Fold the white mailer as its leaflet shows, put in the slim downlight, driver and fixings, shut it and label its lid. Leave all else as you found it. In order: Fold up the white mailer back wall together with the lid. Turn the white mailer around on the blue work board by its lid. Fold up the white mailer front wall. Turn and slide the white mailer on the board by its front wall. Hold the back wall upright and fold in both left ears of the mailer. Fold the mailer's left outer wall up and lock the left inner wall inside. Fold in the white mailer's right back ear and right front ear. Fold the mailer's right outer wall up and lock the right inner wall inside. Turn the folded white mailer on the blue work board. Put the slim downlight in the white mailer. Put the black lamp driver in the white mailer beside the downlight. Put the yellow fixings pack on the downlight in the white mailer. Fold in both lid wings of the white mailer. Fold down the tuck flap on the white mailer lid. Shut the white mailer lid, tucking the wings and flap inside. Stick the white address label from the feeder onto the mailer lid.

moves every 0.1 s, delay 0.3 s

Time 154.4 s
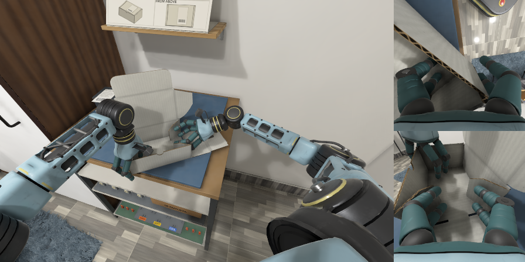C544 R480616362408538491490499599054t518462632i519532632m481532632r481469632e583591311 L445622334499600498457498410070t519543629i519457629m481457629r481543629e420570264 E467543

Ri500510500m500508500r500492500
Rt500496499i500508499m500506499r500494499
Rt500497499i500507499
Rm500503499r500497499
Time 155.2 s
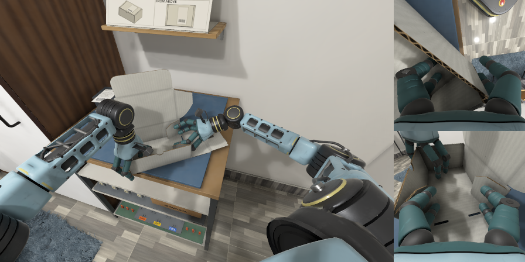C544 R480616362408538491490499599078t518451631i519546632m481548631r481452631e583591311 L445622334499600498457498410070t519543629i519457629m481457629r481543629e420570264 E467543

Ri500504499r500499500 Lm500500501
Rm500501500
R509499503t500523498i500475497m500473498r500528498 L500506499t500493492i500510487m500512487r500488486
R529498509t500534495i500458492m500456492r500545492 L500500500t500485483i500514483m500515483r500485483
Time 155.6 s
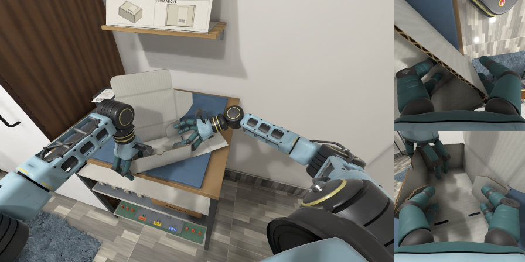C544 R480616362408538491490499599081t518450632i519547632m481550631r481450631e583591311 L445622334499600498457498410070t519543629i519457629m481457629r481543629e420570264 E467543

R547495514501499500500t500540489i500447481m500445480r500555480 L499495499i500515484m500515484
R557491514505497500500t500532487i500455476m500454475r500546475 L499489496500500501500t500491488i500510489m500509489r500492489
R558484514512493501500t500524490i500470482m500469482r500530482 L498492494501500500500t500492494i500509494m500508494r500492494
R548480512518489502500t500490506i500516510m500510507r500489507 L497497494t500491497i500509497m500509497r500492497
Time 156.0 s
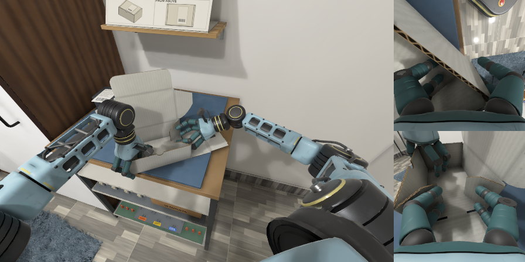C544 R484616362408538491490500599042t518470630i519528630m481529631r481472631e585589310 L445624334499600496457496410054t519535622i519464621m481465621r481533620e421570263 E467543

R529485508514491501500t500499503i500504506m500497502r500502502 Lt500490498i500510498m500510498r500490498
Rt501491505i500519509m500514506r500486506 Lt500494499i500506499m500506499r500494499
R502498500502498500500r500488505 L500501499t500501499i500506499m500506499r500494499
Rm500512504 Lt500500499i500501499m500501499r500499499
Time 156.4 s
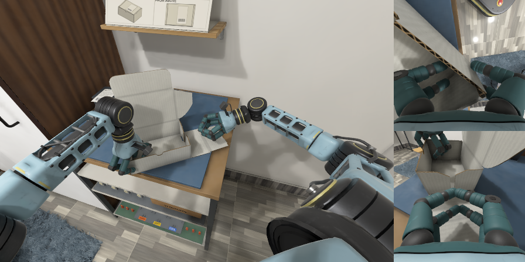C544 R503612368408538489484488598000t518489626i519501622m481506625r481494625e591584307 L444621333499600497457496410030t519523610i519477610m481477610r481523610e419569263 E467543

Lt500494497i500507495m500508495r500492495
R500499498 Lt500490494i500511491m500512491r500488491
Lt500490494i500513490m500515489r500485489
R505495500504498500500 L499500498501500500500t500493495i500511492m500515489r500486490
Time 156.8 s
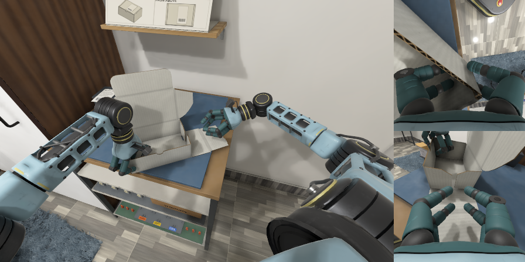C544 R506610369409538487479482596020t519481631i519517630m481518630r481482631e591584307 L444621332499600496457496410019t519519609i519484609m481483609r481517609e419570262 E467543

R514490502510494501500 L498502496502500499500t500495497i500508495m500512491r500488492
R521485504515490502500 L497503495503500499500t500496498i500507496m500510493r500490494
R525483506518489503500 L497504495t500497498i500506496m500509494r500491494
R525482506519488503500 L497506495
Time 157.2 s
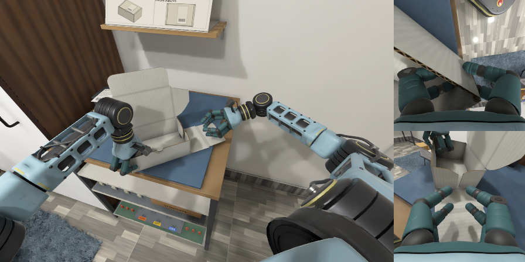C544 R507609369409538487478481596023t519481631i519519631m481520631r481481631e591583307 L444621332499600497457496410006t519512606i519490604m481487607r481513607e419570262 E467543

R525482506519488502500 L497508496501500500500
R529479507523486502500 L497510496t500498499i500505497m500508495r500492495
R536475510529482503500 L497513496r500493496
R536481511535478503500 L497515496t500498498m500508495r500493495
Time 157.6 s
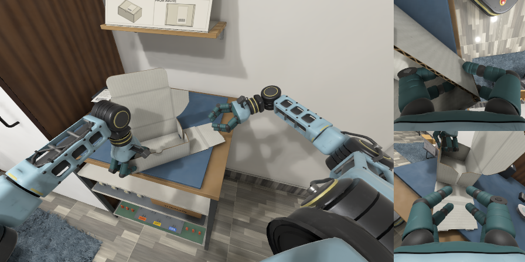C544 R515604371409538484468461586023t519480631i519519631m481520631r481480631e591582308 L444622332500600500457499410006t519512606i519489605m481486607r481513606e415571260 E467543

R528496508538476504500 L497518497t500497498m500509495r500492495
R519509505539476504500 L497518498t500496497i500506498m500510495r500491495
R515515503539476504500 Lt500495496i500507497m500511494r500489494
R514517503539476503500e495500504 Lt500494496i500508497m500512494r500488494
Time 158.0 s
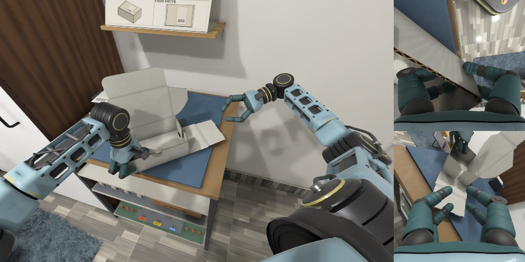C544 R527597375412541479455435561023t519480631i519520631m481520631r481480631e589580312 L443623332500600501457501410007t519512606i519489603m481486605r481513605e414572260 E467543

R514517503539476503500 Li500509497r500488493
R511513502531481502500 Lm500513494
R506507501518489501500
hold
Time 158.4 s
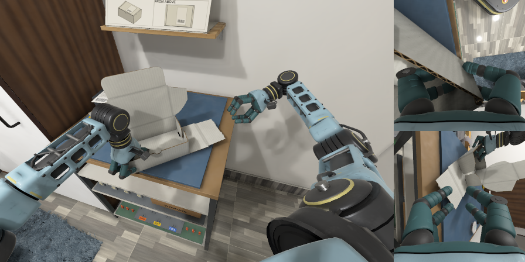C544 R533601377416548475449415509023t519480631i519520631m481520631r481480631e585581315 L443623332500600502457501410006t519512606i519490602m481486604r481513604e414572261 E467543

hold
hold
R498500500500500500500
hold
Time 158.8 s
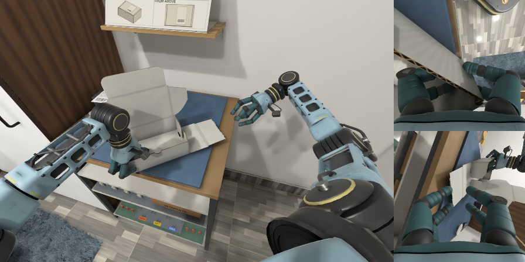C544 R537604377419553475452415477023t519480631i519520631m481520631r481480631e585581315 L443623332500600502457501410006t519512606i519490602m481486604r481513604e414572261 E467543

L497514497
L497509497499500500500
R496503502 L497506497500500499500
R494508504500499500500 L497503497502500497500
R492513505500498500500 L496500496503500494500
R492515506500497499500 L495498496504500490500
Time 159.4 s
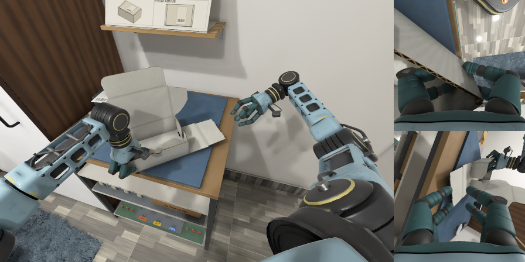C544 R537604377419553475452415476023t519480631i519520631m481520631r481480631e585581315 L443623332500600501457501410006t519512606i519490602m481486604r481513604e414572260 E467543

R492515506 L495496496505500487500t500495497i500508495m500512493r500489494
R493515506501498500500 L496495497506500486500
R493516505501498500500 L497495497505500488500t500496497i500506496m500510493r500491495
R493517506500497500500 Lt500497497i500505496m500509493
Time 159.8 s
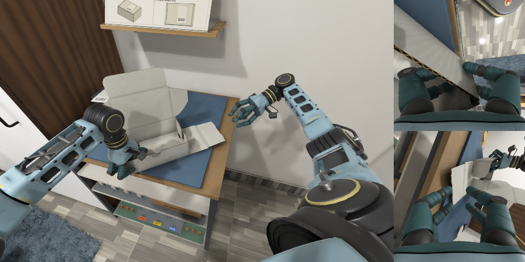C544 R535608379419553473453415476023t519480631i519520631m481520631r481480631e581582317 L443622331506600505456507410006t519512606i519490605m481486606r481513605e411573257 E467543

R494513504 Lt500498498i500504497m500508494r500492496
R496507502 Lr500493496
Lt500498499m500507494
hold
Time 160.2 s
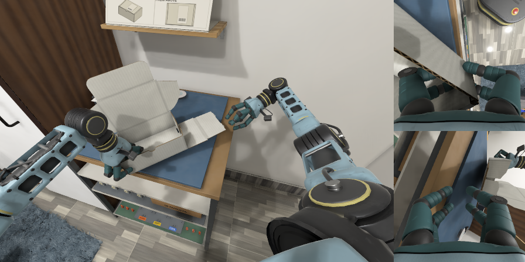C544 R533614381420553471454415474023t519480631i519520631m481520631r481480631e575583321 L442621330519598510458518411006t519512606i519490605m481487607r481513606e406576253 E467543

hold
hold
hold
R500499497 L500499498
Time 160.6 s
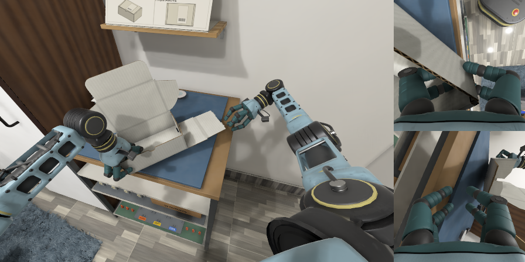C544 R532616382421553470454415474023t519480631i519520631m481520631r481480631e572582322 L442621330520597510458518411006t519512606i519490605m481486607r481513606e406576253 E467543

R500499496
hold
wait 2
R490499494
R482499490
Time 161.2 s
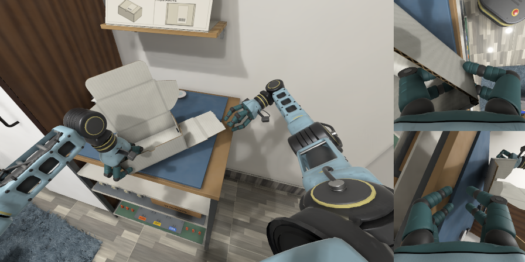C544 R532616382421553470454415474023t519480631i519520631m481520631r481480631e573582322 L443620330520597510458518411006t519512606i519490605m481486607r481513606e406576253 E467543

R476498487
R475499487 Lt500499500m500508494
R474499487
R475499488
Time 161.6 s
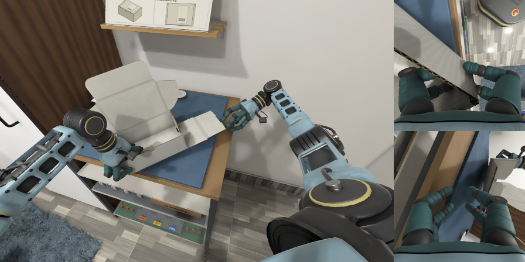C544 R529616380421553470453415474023t519480631i519520631m481520631r481480631e574584320 L442621330520597510458518411006t519512606i519490605m481486607r481513606e406576253 E467543

R483499491
Lr500494497
Li500503497m500507494
Ri500501500
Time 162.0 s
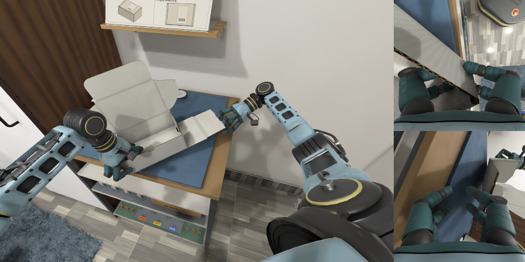C544 R520616376421553470453415474023t519480631i519520631m481520631r481480631e576588317 L442621330520597510458518411007t519513607i519490605m481487607r481514606e406576253 E467543

hold
L500500498500500501500t500499500i500502498m500505496r500495498
L501502499498500506500t500499500i500501499m500502498r500498499
L503503500495500512500t500501500i500499500m500499500r500501500
L504502501495499512500t500503500i500497500m500497500r500503500
L503500501496499509500t500506500i500495501m500495500r500505500
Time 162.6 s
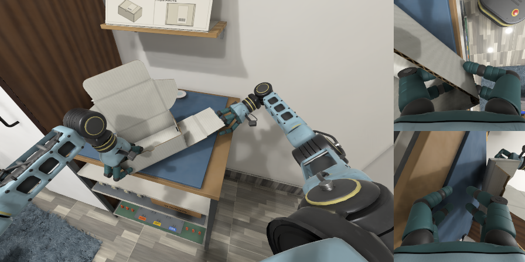C544 R519616376421553470454415474023t519480631i519520631m481520631r481480631e576588317 L443621330520597510458518411007t519513607i519490605m481487607r481514606e406576253 E467543

L502498501497498505500t500516505i500483507m500485506r500515507
L501498500498498503500t500531518i500471523m500474521r500533523
L501497500498498502500t500527521i500474523m500480520r500530523
L500497500498499502500t500514514m500488513r500512512
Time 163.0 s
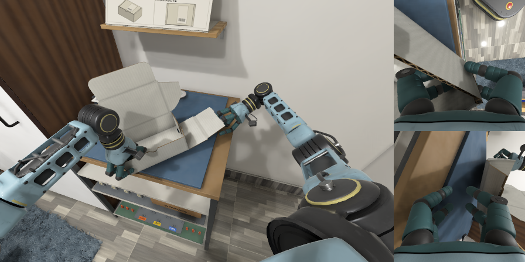C544 R519616376421553470454415474023t519480631i519520631m481520631r481480631e576588317 L443621331508600505457508410012t519516607i519487605m481484607r481517607e411574257 E467543

L501496501498499502500t500501505m500493505r500501503
Ri500500501 L501497501498499502500i500495502
L501497501498498502500i500496501
L501497500498498502500i500496501m500499501
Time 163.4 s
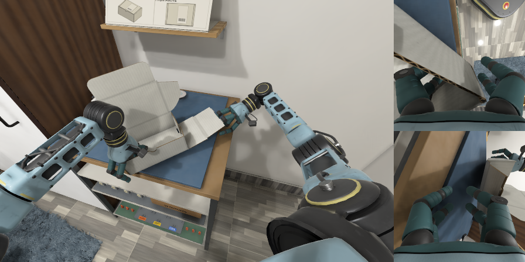C544 R519616376421553470454415474023t519480631i519520631m481520631r481480631e576588317 L443621331504600502459504409069t519545628i519461627m481461627r481546629e413572259 E467543

L501497500498499502500
L501497500499499502500
L501497501499499502500
Ri500500499 L501498501498498502500
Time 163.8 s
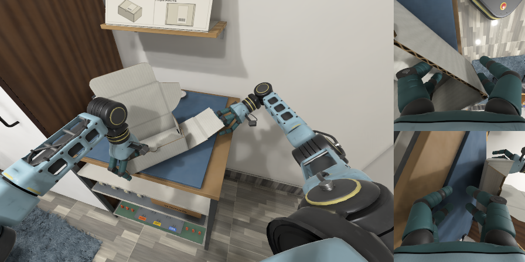C544 R519616376421553470454415474023t519480631i519520632m481520631r481480631e576588317 L444620332502600499461500408070t518543629i519457630m481457629r481543629e416571260 E467543

L500501500498498502500
L501505500i500501499
Ri500501500 L500508499
L500510499
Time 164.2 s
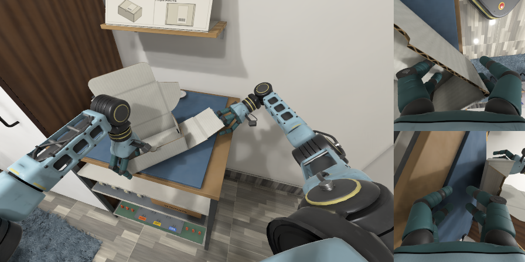C544 R519616376421553470454415474023t519480631i519520632m481520631r481480631e576588317 L444619333500600497462497407072t518543629i519455630m481457629r481543629e418569262 E467543

L499511498
L499510498i500501500
Ri500502500 L499507498
hold
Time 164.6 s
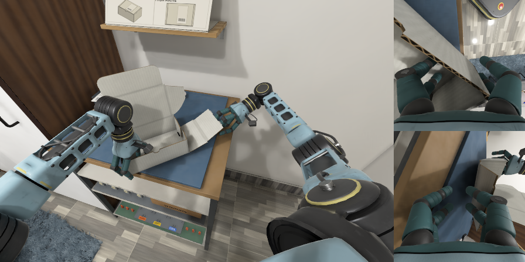C544 R519616376421553470454415474022t519480631i519519631m481520631r481480631e576588317 L444621333499600496463496407071t518543629i519456629m481457629r481543629e420570262 E467543

Li500502501
L499506498498500501500
hold
R498499499t500493500i500508501m500506500r500493500 L499506498
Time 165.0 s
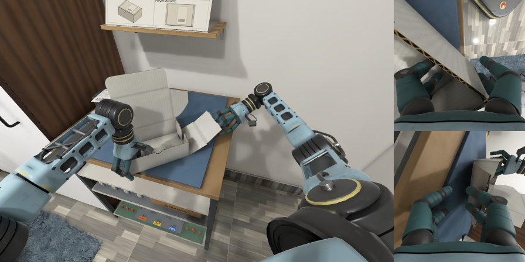C544 R519616376421553470454415474023t519480631i519520631m481520631r481480631e576589317 L444622334499600498463498407071t518543629i519456629m481457629r481543629e419571263 E467543

R490497495t500482500i500522500m500518500r500481500 L499507498m500499501
R482496492i500525499r500483500 L499508498
R476495489501500499500i500522499e503502496
R474494488i500515498 Li500502502
R473493488501500498500i500509499
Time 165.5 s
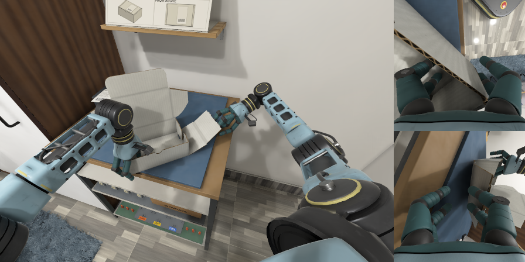C544 R518616376421553470454415474037t519473631i519527631m481526631r481474631e576589317 L444622334499600498463498407071t518543629i519456629m481458629r481543629e419571263 E467543

R473493489501500497500i500504499
R474493489502500496500i500501500 Lm500498501
R474492489502501496500i500498501
R474491489502501496500i500497501 Li500502502
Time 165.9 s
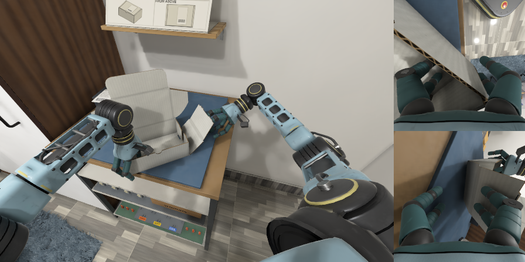C544 R509614372421554470453416473068t519463631i519547630m481537631r481463631e576590316 L444623334499600499463499407070t518543629i519457629m481458629r481543629e419571263 E467543

R474490489502501495500i500496501
R474490489502500494500i500495501 Lm500497501
R474491489502500494500i500495501
R474491489502500494500i500496501
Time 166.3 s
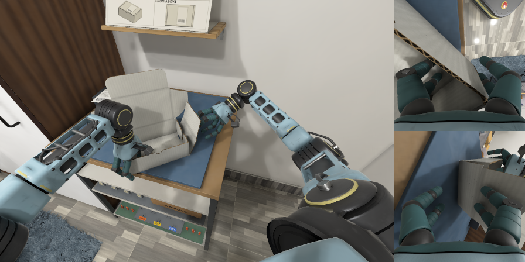C544 R500612368424559472448419471066t519463631i519545630m481538631r481463631e576591316 L444623334500600499463499407070t518543629i519457629m481458629r481543629e419571263 E467543

R475491489502501493500i500497500 Li500503501
R473492488502501493500
R472493488502501492500i500506501
R475496490504501489500i500507501 Lm500496500
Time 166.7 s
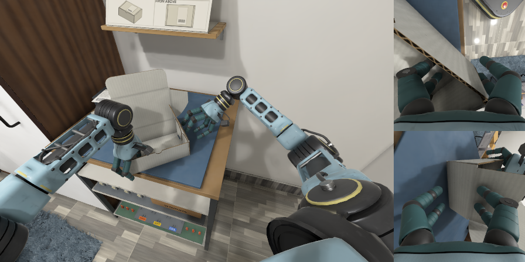C544 R492608365428565474443424469057t519463631i519536631m481538631r481463631e573590318 L444623334500600499463499407070t518543629i519457630m481458630r481543629e419571263 E467543

R481499493506501485500i500506501 Lm500496500
R487502494508501482500 Lm500496500
R491504496508501482500
R495504498506501487500
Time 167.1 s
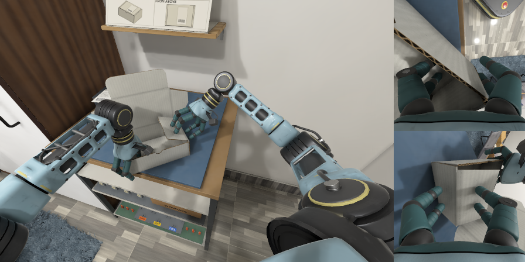C544 R483606361435572476435431468058t519463631i519537631m481538631r481463631e569589321 L444623334500600499463499407070t518543629i519457630m481458630r481543629e419571263 E467543

hold
Ri500501500 Lm500495500
hold
Ri500500499
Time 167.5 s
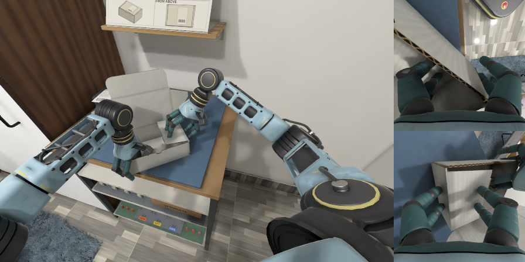C544 R480607360451585484423448463061t519462631i519540631m481538631r481462631e564586325 L444623334500600499463499407070t518543629i519456630m481458629r481543629e419571263 E467543

R499501500500500499500t500505500i500496500m500495500r500505500 Li500503500
R498504500502501492500i500495500
R497508500505501485500t499500500m500495500r500505500
R496512499506501480500i500495500m500495500r500499500 Li500504501
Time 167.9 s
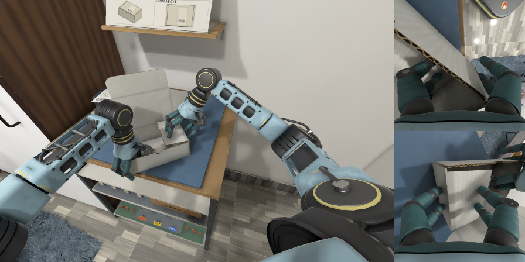C544 R480607360452586484422450463061t519463631i519540631m481538631r481462631e563586325 L444623334500600499463499407070t518543629i519457629m481457629r481543629e419571263 E467543

R496513499507501479500t500498500i500495500m500495500
R498512500507501478500t500507500i500491499m500492499r500510499
R499511500507500479500i500493499m500493499
R499510501506500480500t500508499i500493499m500493499r500511498e479487508
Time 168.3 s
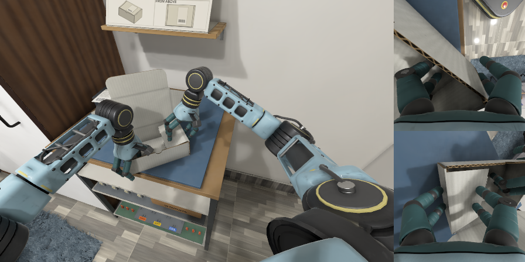C544 R480610360468594489414466462056t518464631i519536631m481533631r481465631e559585327 L444623334499600499463499407071t518543629i519456629m481457629r481543629e419571263 E467543

R500509501505500483500i500495499m500494499e484486507
R501506501503501489500r500506499e491489505
R503503501t500503500i500496500m500496500r500506500 Li500505502
R503501502499500501500t500506500i500494499m500493499r500509499
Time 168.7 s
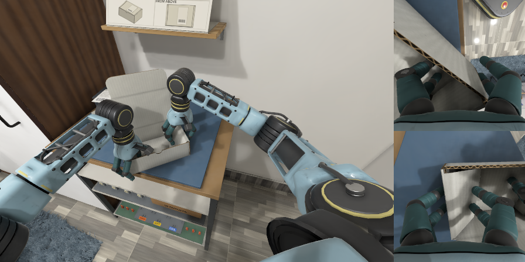C544 R480614360492600498409492460041t518471630i519529630m481526630r481472630e551582329 L444623334499600499463499407071t518543629i519456629m481457629r481543629e419571263 E467543

R504499502t500506500i500494499m500492499r500509499
R504498502498500504500t500505499i500494499m500491498r500508498 Lm500497501
R504498502499500504500t500504499i500494499m500491498r500508498
R504497502499500504500t500506498i500491498m500488497r500511497
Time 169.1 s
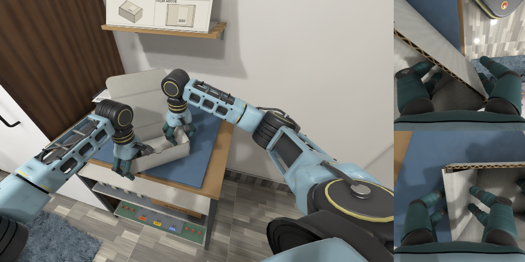C544 R481615361498600499408498461032t518476630i519524630m481524630r481477630e550579331 L445623334500600499463499407071t518543629i519456629m481456629r481543629e419571263 E467543

R504497502499500503500t500507499i500490498m500487497r500511497 Li500505501
R504497502498500503500t500507499i500489498m500487497r500512497
R503498501t500507499i500489497m500486496r500513496 Lm500498500
R502498501499500502500t500507498i500489496m500486495r500513495
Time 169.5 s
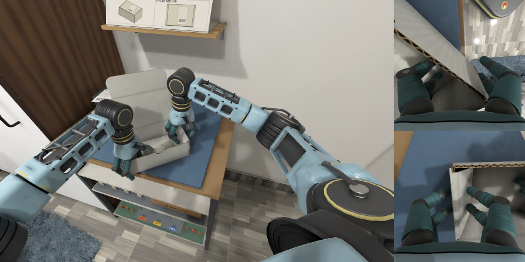C544 R483614361493600498408493461021t518482629i519519629m481519629r481483629e552579330 L445622334500600499463499407070t518543629i519457630m481456630r481543629e419571263 E467543

Ri500488496m500485494r500514495
Rt500507498i500486495m500483493r500514494
Rt500507497i500485494m500482492r500515493
Rt500508497i500484493m500480492r500517493
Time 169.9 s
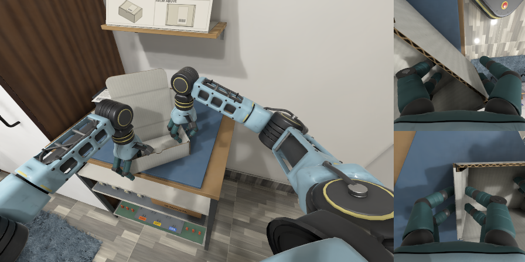C544 R484614361490599496409490461014t518486629i519516629m481516630r481486629e554579330 L445623334500600499463499407070t518543629i519457629m481456629r481543629e419571263 E467543

Rt500509496i500483492m500479491r500518492
Ri500482492m500478490r500519491
Rt500510496i500481491m500477489r500520490 Lm500499500
Rt500511495i500480490m500476488r500521489
Ri500479489m500475487r500522488
Rt500512495i500478489m500474487r500523488
Rt500513494i500477488m500473486r500524487 Lm500499501
Rt500514494i500476487m500472485r500525486
Rt500514493i500475487m500471484r500526485
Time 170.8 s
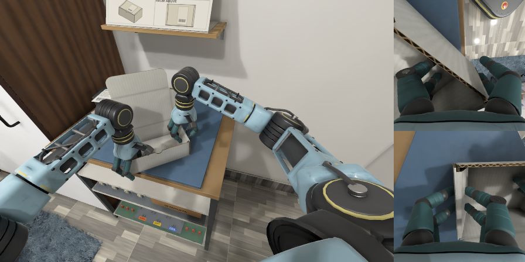C544 R484614361490599496409489461013t518486629i519515629m481516630r481487629e555579330 L445623334500600499463499407070t518543629i519457629m481456629r481543629e419571263 E467543

Rt500515493i500474486m500470483r500527484
Rt500516492i500473485m500469482r500528483
Ri500472484m500468481r500529482
Rt500517491i500471483m500467480r500530481
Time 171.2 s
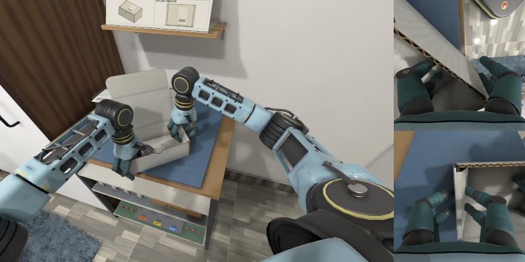C544 R484614361490599496409489461012t518486629i519515629m481515630r481487629e555579330 L445623334500600499463499407070t518543629i519457629m481456629r481543629e419571263 E467543

hold
Rt500518491i500469482m500466478r500532480
Ri500468481m500465477r500533479
Rt500519490i500468480m500464476r500533478 Lm500500501
